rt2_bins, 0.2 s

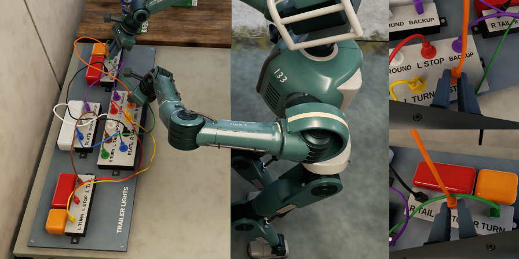R 678 -295 85, 57 25 -78, 40 -92 0, 12. L 568 -87 92, 55 -25 -80, -43 -90 -1, 12. Base. Camera 314 802 1214, 2 -56 -83, -100 -5 0

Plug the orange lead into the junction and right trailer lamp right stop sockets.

0 128 128 123 127 127 128 255 128 129 121 127 127 128 255 128 128 128
